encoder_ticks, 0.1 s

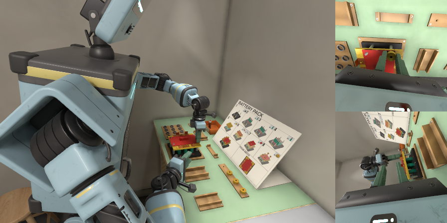R joints 49 31 -98 115 -67 -41 13, 326 70 131, 60 80 0, 0 0 -100, 28. L joints 79 54 -86 109 -107 81 53, 416 269 98, 0 -1 -100, -5 -100 1, 24. Torso joints 502. Base. Camera 183 -563 633, 7 91 -40, 100 -8 0
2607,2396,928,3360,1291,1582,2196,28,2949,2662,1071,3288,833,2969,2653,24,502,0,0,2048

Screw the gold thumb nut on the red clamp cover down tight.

2608,2396,929,3362,1292,1582,2193,28,2976,2663,1039,3289,844,2956,2352,15,501,0,0,2048
